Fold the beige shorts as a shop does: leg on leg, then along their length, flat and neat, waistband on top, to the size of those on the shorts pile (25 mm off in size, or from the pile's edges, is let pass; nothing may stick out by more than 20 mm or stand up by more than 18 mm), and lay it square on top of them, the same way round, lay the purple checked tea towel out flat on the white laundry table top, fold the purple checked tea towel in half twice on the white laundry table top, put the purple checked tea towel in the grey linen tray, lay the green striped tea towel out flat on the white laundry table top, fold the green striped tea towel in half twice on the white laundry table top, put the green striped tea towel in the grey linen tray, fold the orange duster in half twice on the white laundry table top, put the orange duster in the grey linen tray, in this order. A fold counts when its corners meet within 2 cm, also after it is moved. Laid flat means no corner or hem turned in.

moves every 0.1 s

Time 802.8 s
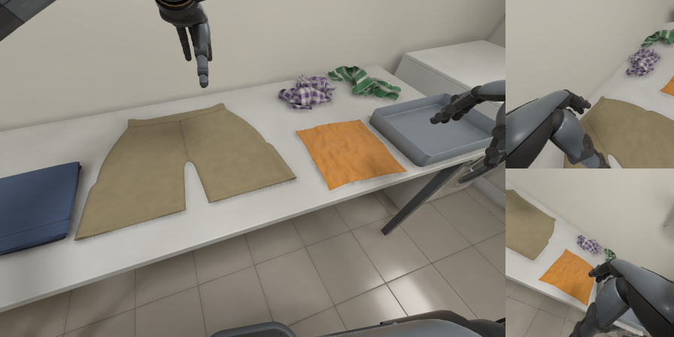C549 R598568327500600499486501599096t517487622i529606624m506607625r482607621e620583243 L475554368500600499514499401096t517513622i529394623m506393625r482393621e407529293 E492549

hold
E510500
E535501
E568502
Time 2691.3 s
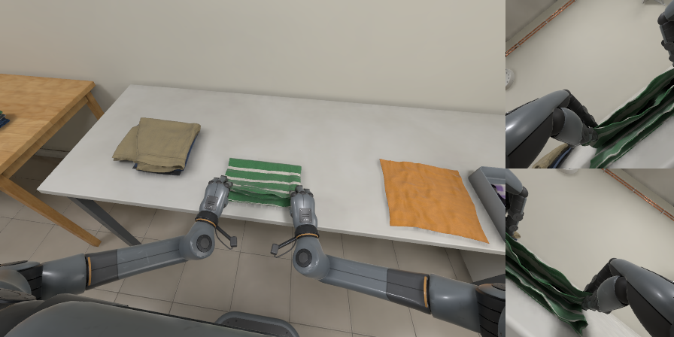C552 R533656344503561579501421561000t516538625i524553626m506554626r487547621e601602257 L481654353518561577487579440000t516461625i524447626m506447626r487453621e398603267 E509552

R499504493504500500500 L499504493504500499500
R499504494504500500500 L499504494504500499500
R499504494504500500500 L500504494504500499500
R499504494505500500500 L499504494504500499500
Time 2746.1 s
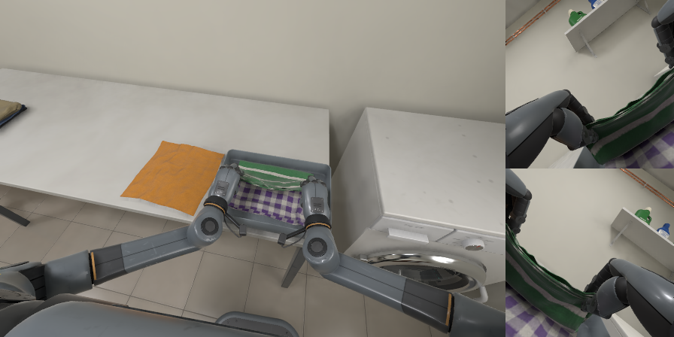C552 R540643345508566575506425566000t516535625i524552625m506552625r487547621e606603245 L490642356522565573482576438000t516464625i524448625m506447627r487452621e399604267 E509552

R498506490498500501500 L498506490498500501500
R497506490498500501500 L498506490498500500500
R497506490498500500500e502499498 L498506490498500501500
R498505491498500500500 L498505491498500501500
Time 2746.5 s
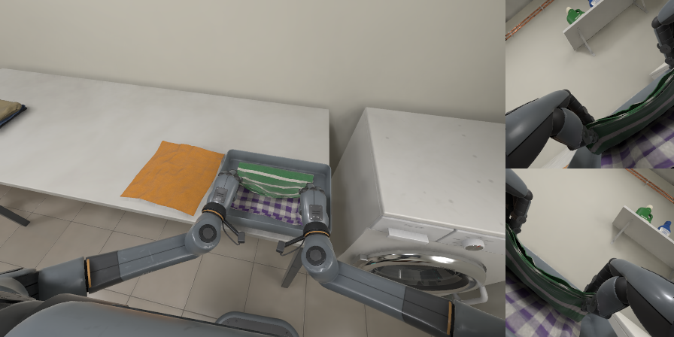C552 R539646340507568573506427568000t516535625i524552625m506552625r487547621e606603243 L489645351521568571481574435000t516464625i524448625m506447627r487452621e398604264 E509552

R499504493498500500500 L498504492
R499504494498500500500 L499503494499500500500
R499502495 L499502496
L500501498499500500500
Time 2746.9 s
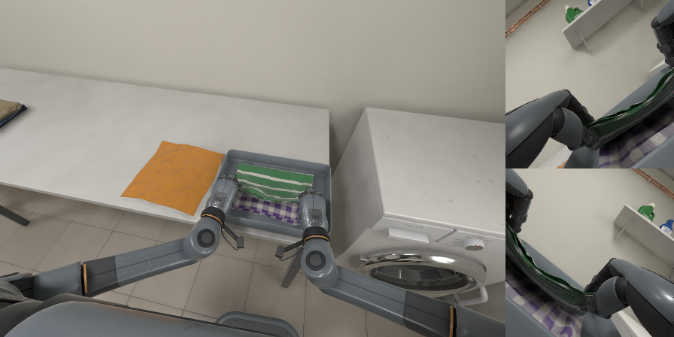C552 R538648337507570571507428569000t516535625i524552625m506552625r487547621e606603242 L488647348521569570481573434000t516464625i524448625m506447627r487452621e397604262 E509552

hold
L500500500
hold
Ri499492497 Lm500509495
R500499501t501511496i500495498m500498498r500503500 L500499501t503482494i499510496m500506496r500498500
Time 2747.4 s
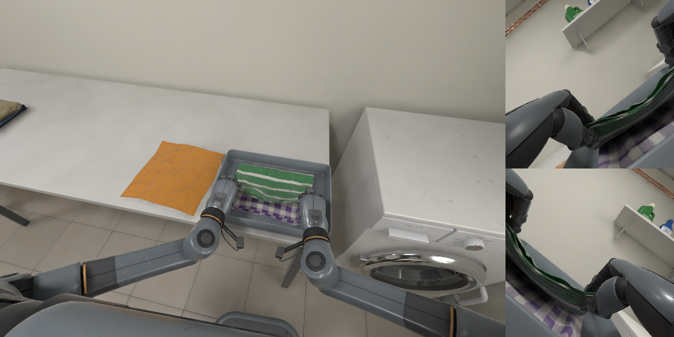C552 R538648337507570571507428569000t516535625i524552625m506552625r487547621e606603242 L489647348521569569481572433000t516464625i524448625m506447626r487452621e397604262 E509552

Rt501507498i500499499m500500499r500505500 Lt502489497i500504498m500502497r500496500
R500498502t501499499i501507499m500507499r499511500 L501498502t501501499i501492501m500494499r499489500
R500498502499500500500t501503499i500502499m500502499r499506500 L501498502t501497499i500498499m500500498r500495500
R501498501t501497499i501507499m500507499r499509500 L501498502499500501500t501503499i501492500m500495499r499492500
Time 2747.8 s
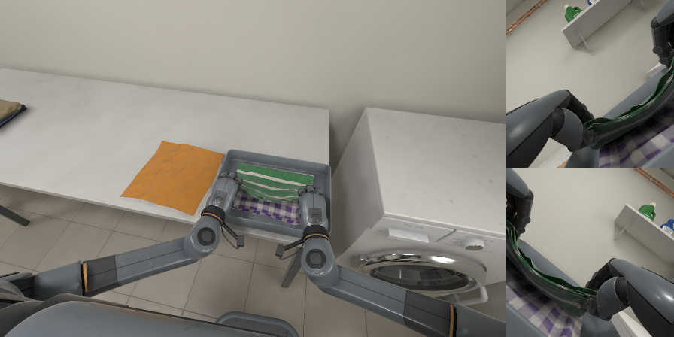C552 R538647338507570571507429570004t517536624i524557625m506557624r487556621e606603242 L489646349520570569481572433004t516463624i524443625m506443625r487444621e397604263 E509552

R501498501t500499499i500503500m500502500r500503500 L500498501t501500499i500499498m500499499r500498500
R500498502t500492499i501507500m500507500r499508500 L500498501t501507499i501493499m500493500r499493500
R500498502t500497500i500502500m500502500r500503500 L501498502t500502500i500499499m500498500r500498500
R500498502t500493500i501506500m500506500r499507500 L501498502t500507500i501494500m500493500r499493500
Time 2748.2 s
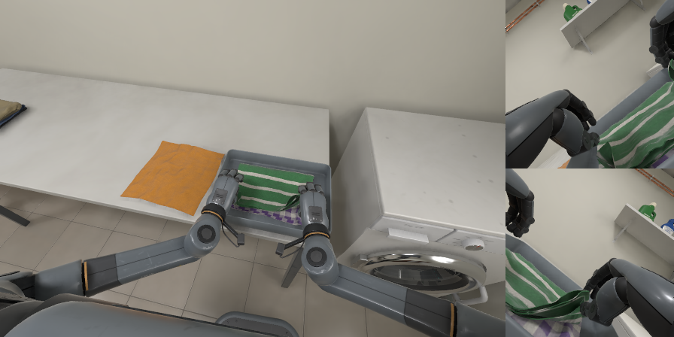C552 R538646339507570571507429570015t517531623i525562625m506562624r486563621e606603242 L489646350520570568480571433013t517468623i525438624m506439624r486439621e397604263 E509552

R501498502t500497500i500503500m500503500r500503500 L500498502t500503500i500497500m500497500r500496500
R501498501t500495500i501506500m500506500r499506500 L500498502500501500500t500507500i501494500m500493500r499493500
R500498501499499500500t500498500i500503500m500503500r500502500 L501498501t500503500i500498500m500498500r500497500
R500498502t500495500i500505500m500505500r500505500 L501498501499500500500t500506500i501494500m500495500r499494500
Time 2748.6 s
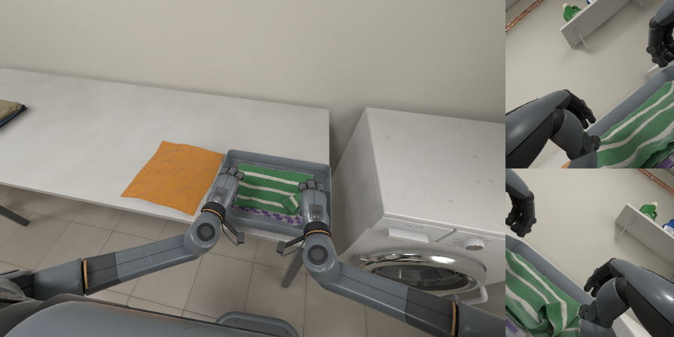C552 R538646339507571570506429571024t517527623i525567625m506567624r486568621e607602243 L489645350521570568480571433023t517473623i525433624m506433624r486433621e397604263 E509552

L501498502
R500499501
hold
Lm500499500
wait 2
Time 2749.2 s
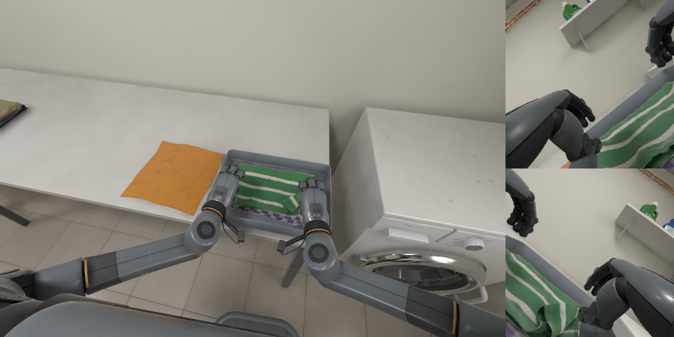C552 R539645340507571570506430571031t517523623i526570625m506571624r485571621e607602243 L489644351520571568480571432031t517477623i526429624m506429624r485429621e397604264 E509552

R499500498499500501500 L500499498499500501500
R499499496 L499498496
R498497494498501500500 L498497494498500501500
R498496493496501500500 L498496493496500501500
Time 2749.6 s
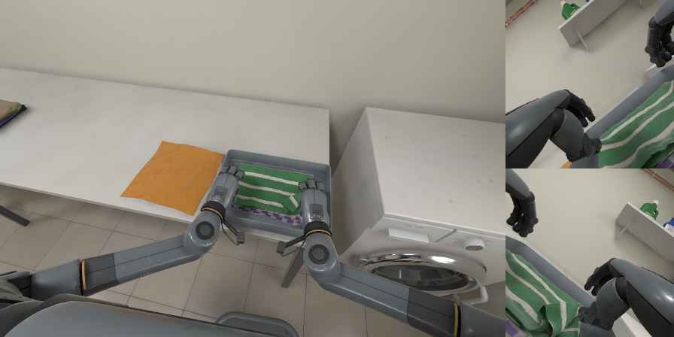C552 R538645338506572569507431572031t517523623i526570625m506571624r485571621e607602242 L489644349520572566479569431031t517477623i526429624m506429624r485429621e396603263 E509552

R498496493496500501500 L498496493496500501500
R498496492497500501500 L498496492497500501500e495496499
R498496492498501500500 L499495493498499501500e495496500
R499496493498501500500 L499494493498499501500
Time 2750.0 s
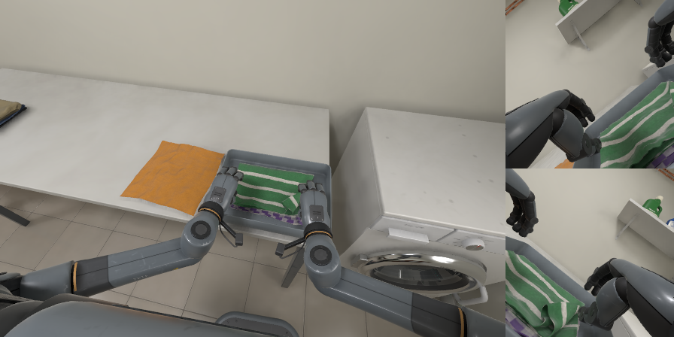C552 R537643335506576565508435575031t517523623i526570625m506571624r485571621e608602240 L488642346518576563478565427031t517477623i526429624m506429624r485429621e394601262 E509552

R498495493498500500500 L499495493498500501500
R499494493498500500500 L498495493498500500500
R498494493498500500500 L498494493498500500500
R498494494498500500500 L499494493498500501500
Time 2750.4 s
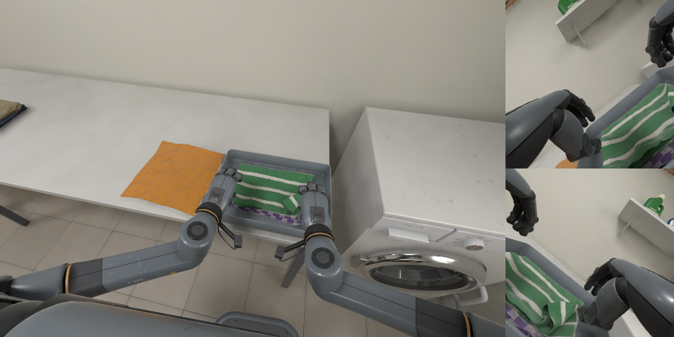C552 R537641332506578563508437577031t517523623i526570625m506571624r485571621e608601239 L488640343518578560478563426031t517477623i526429624m506429624r485429621e393600260 E509552

R499494494498500500500 L499494494498500501500
R499493494 L499494494
R499493494499500500500e503496500 L499493494499500500500
R499493494499500500500 L499493495
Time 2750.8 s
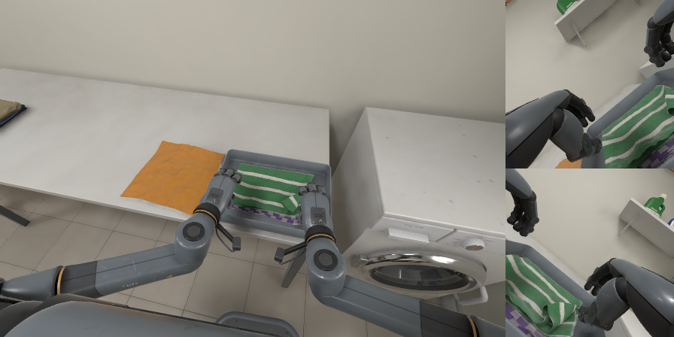C552 R536638329506579561508439579031t517523623i526570625m506571624r485571621e609600238 L487637340517579558477561424031t517477623i526429624m506429624r485429621e391599259 E509552

R499493495499500500500 L499493495499500500500
R498493495498500500500 L499493495499500501500
R499493496 L499493496499500501500
R499494497 L499494497499500500500
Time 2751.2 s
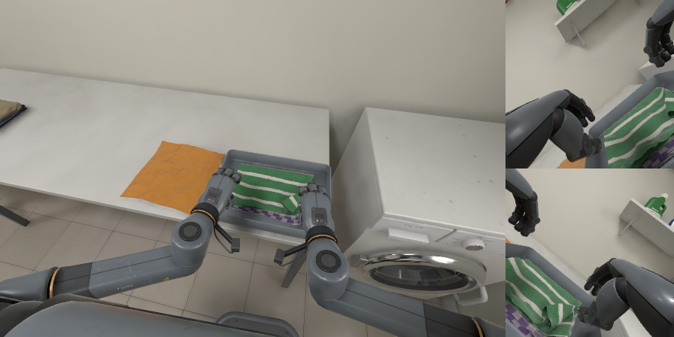C552 R535635327506580559508441580031t517523623i526570625m506571624r485571621e610599237 L487634338516580557477559423031t517477623i526429624m506429624r485429621e390597259 E509552

R499496497 L499495497
R499497498499500501500 L499497498
hold
R500500500500500500500
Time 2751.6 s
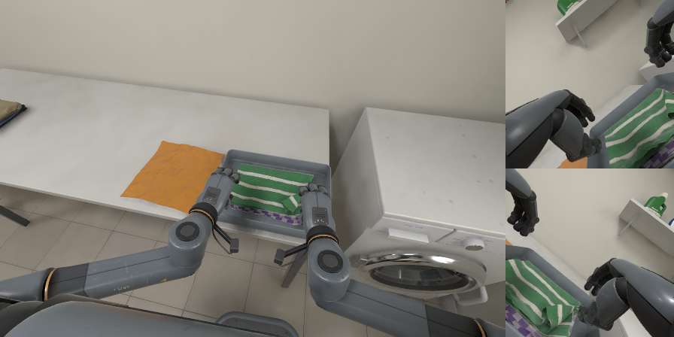C552 R535634326505581558509441581031t517523623i526570625m506571624r485571621e610599237 L486632337517581557477559423031t517477623i526429624m506429624r485429621e389596258 E509552

hold
hold
R496500503498501499500t500502500i500499500r500499500 L497499500500501500500t500499500i500499500
R490501507496502497500t500506500i500497500m500499500r500497500 L492499500t500495500i500501500m500501500r500501500
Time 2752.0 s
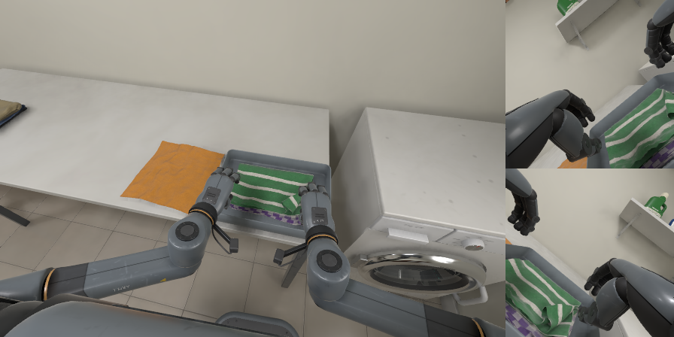C552 R534634326506582558509442581030t517523623i526570625m506571624r485571621e609600238 L486632337517581557476559423031t517477623i526429624m506429624r485429621e388596258 E509552

R485503511493503496500t500500501i500499500 L487499500499503500500t500500501i500499500m500501500
R481504514491503495500t500504500i500497500m500498500r500495500 L484500501499504500500t500497500i500501500r500502500
R480505515491503495500t500500501r500497500e473516527 L483500501500504500500t500501500m500501500e485477499
R481507514491504495500t500505500i500495500m500496500r500495500e473513527 L484499501500504500500t500498499i500500501r500502500
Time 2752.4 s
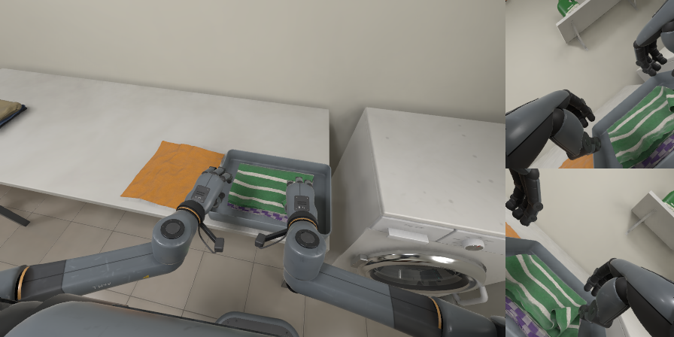C552 R527636332515587547509452587025t517527624i525567625m506569624r486566621e600607247 L480632337520581555473559424028t517474623i526429624m506430624r485431621e383587257 E509552

R483508513490504495500t500504500i500495500m500496500 L484499501500504500500t500494499i500502500m500502500
R484508512490503495500t500505500i500495500m500496500r500495500 L484499500500504500500t500499500i500503500m500502500
R486509512491503495500t500504500i500496500m500496500 L484499500500504500500t500499500i500502500m500501500r500501500
R487510512491504495500t500505500i500495500m500496500r500496500 L484500501500504500500t500496499i500503499m500502499r500502500
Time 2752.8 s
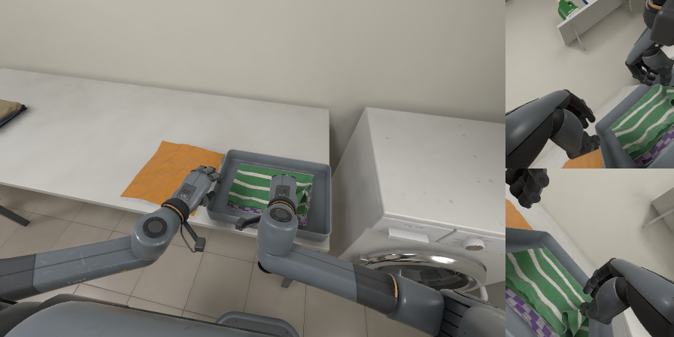C552 R521640337524592533510464593015t517532624i525562625m506564624r486561621e587612257 L472631337523581554468559426023t517472623i525431624m506432624r486432621e378578256 E509552

R489511511490504495500m500496500 L484500501500504500500t500502500i500499500m500499500
R490512511490503494500t500505500i500495500m500495500r500495500 L485500501500504500500t500499500i500502500m500501500
R491512510491503494500t500505500i500495500m500496500r501494500 L485500501500504500500t500502501i500500501
R493512509491504495500t500505500i500495500m500495500r501494500 L485499501500504500500i500499500m500500501r500501500
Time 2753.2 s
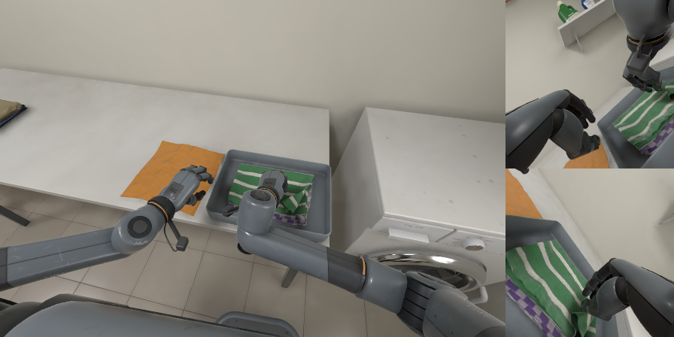C552 R516645341533593517513477596004t517537624i524557625m506559624r487556622e576613264 L466632338526581552464559428022t517471623i525432625m506433624r486434621e375569254 E509552

R494513508493503497500t500505500i500495500m500495500r500495499 L485499501500504500500t500494499i500503499m500502500
R496514507497501499500t500504500m500495500 L485500501500505500500t500501500i500502500m500501500r500502500
R497516506499500500500m500495500 L486500501500505500500t500497499i500503499
R498518506500500500500t500505498i500496498m500499499 L487500501500505500500t500501501i500500501m500502500r500502500
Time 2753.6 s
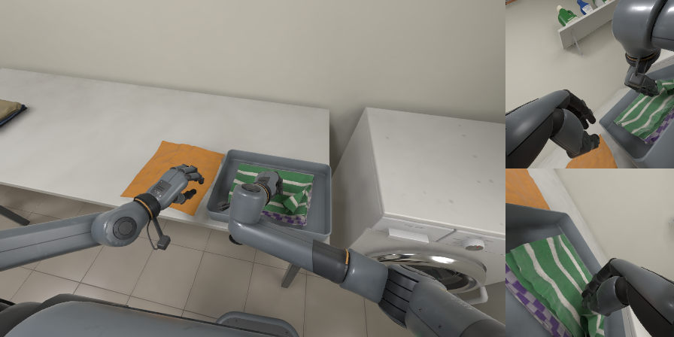C552 R514652344537593510515484597000t517541624i524553625m506553625r487552621e570613267 L459631338530581551458559430019t517470623i525434624m506434625r486435621e374560254 E509552

R499517505t501510497i499494498m500499499 L488500501500504500500t500502500i500499500m500501500
R499515504m500499499e498499503 L489499501499504500500t500497500i500502500
R499512503t501505499i500496499m500499500 L492500501499503500500t500499500i500502500m500502500
R501508502i500496499 L495500501500502500500i500501500m500501500
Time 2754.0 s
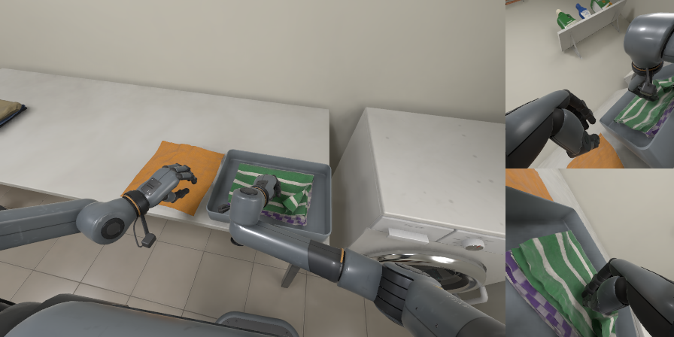C552 R514658346537592510515484597000t516543624i524553625m506553624r487552621e569613268 L454631339532581549455558433017t517468623i525436624m506435625r486437621e374553257 E509552

R501504501t501503499m500500501 L497500500t501493498i500504499m500503499
Rt501503499i500497499 Lt500501500i500501500m500501500
Rt501508498i499493498m500499500r500496500 Lt500496499i500503499m500502499
Rt502515495i499490496m500496498 Lt500494498i500504499m500502499
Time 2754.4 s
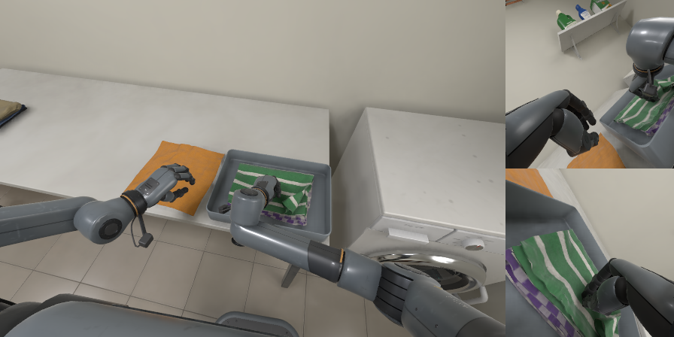C552 R514660346537592510515483597000t516542624i524553625m506553625r487551621e568613268 L453631339533581548454558433013t517466622i525437624m506437624r486437621e374552257 E509552

Rt503520492i499486495m500495497 Lt500503501i500499500m500499500
Rm500495497 Lt500500501i500500501m500500501
R500498499500500502500 Lt500498500i500501500m500501500
R500497499500500504500 Lt500504501i500499501m500500501
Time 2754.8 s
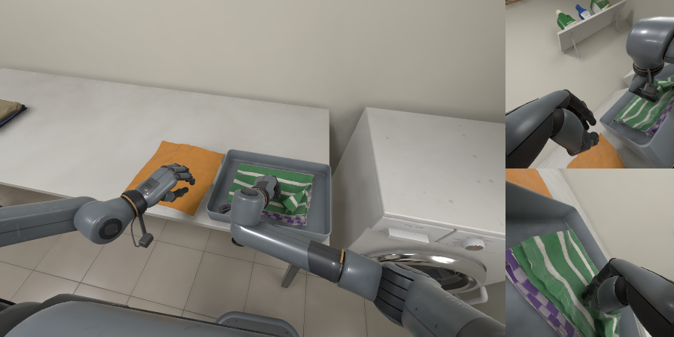C552 R514659346536593510515483597000t515544623i524551625m506552624r487548621e569613267 L453631339533581548454558433012t517466623i525438624m506437624r486437621e374552257 E509552

R500496500500500507500
R500495499501501509500
R501496499501501509500
R501496499501500509500t502502499i500498499m500500501r500504500
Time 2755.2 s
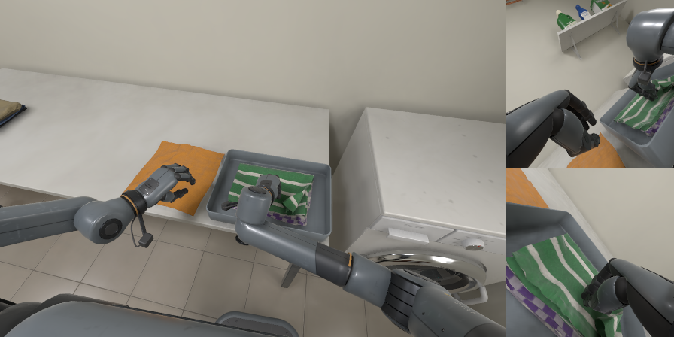C552 R514658346524596511518485597000t515544623i524551625m506552624r487548621e572614264 L454631339533581548454558433015t517469623i525437625m506437625r486437621e374552257 E509552

R500497499501500510500t501499500i500500499m500501501
R502498499501500509500t501499500i500501500
R502499499501500509500t501500499i500502500
R502500499500500509500
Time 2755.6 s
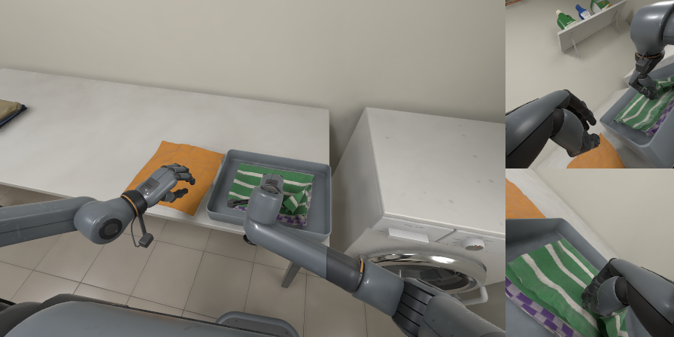C552 R513657346512599512520486597000t515540624i524550625m506553625r487551621e576615260 L454631339533581548454558433015t517469623i525437625m506437625r486437621e374552257 E509552

R502500500500500510500t501503499i500502500
R502500499501500510500t501505499i500501500m500499500e511500492
R504500499501500509500m500499499
R504501499501500509500t501504499
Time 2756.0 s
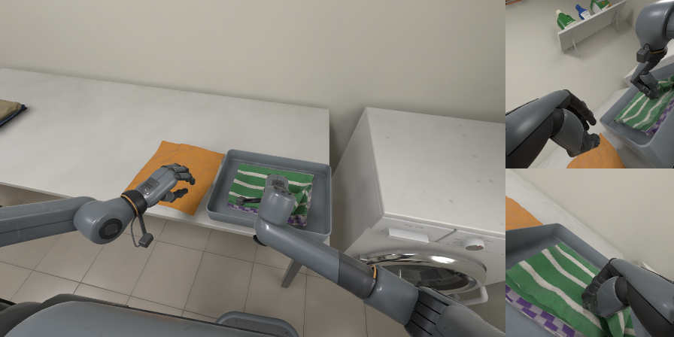C552 R514657345496599513522488597000t515540624i524550625m506552625r487552621e580615256 L454631339533581548454558433015t517469623i525437625m506437625r486437621e374552257 E509552

R504500499500500508500t501503499i500502500
R504500498500500505500i500502500
R505500497500500503500i500502500
R505500497t501504499i500502500
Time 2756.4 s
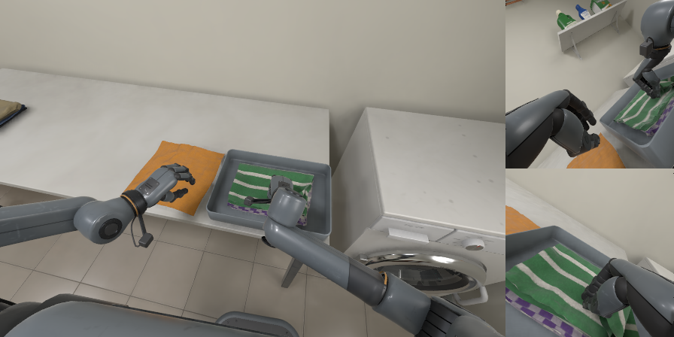C552 R516657345487598513523490597000t515540624i524550625m506552624r487552621e583615253 L454631339533581548454558433015t517469623i525437625m506437625r486437621e374552257 E509552

R507500496
R508500494i500502500
R508500494t502509498i500497499m500498500r500496500
R508500494t503516494i499493497m500496498
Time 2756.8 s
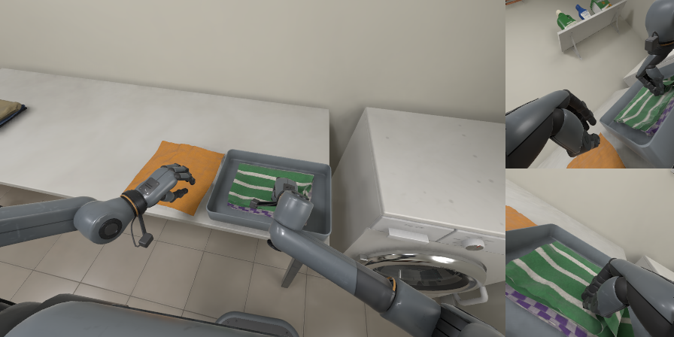C552 R519657342487598513523490597000t515540624i524550625m506552624r487551621e586615250 L453631339533581548454558433015t517469623i525437625m506437625r486437621e374552257 E509552

R507500495t504521492i499490496m500495498
R507500495i499490496
R507499495
R507499495t505520493i499490496
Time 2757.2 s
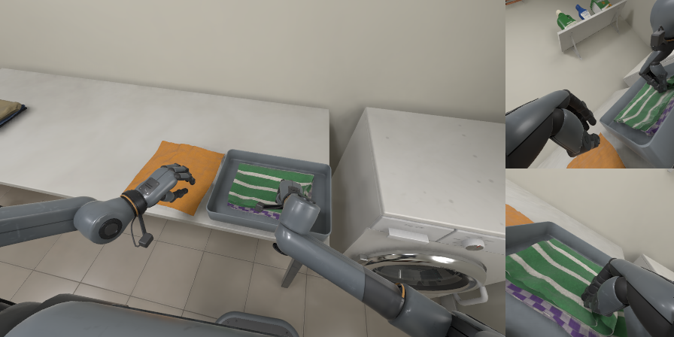C552 R522657340487598513523490597000t514543623i524548624m506552624r487548621e589614247 L454631339533581548454558433015t517469623i525437625m506437625r486437621e374552257 E509552

R507499495
R506498495
R506498496e507496497
R507498496t505520492
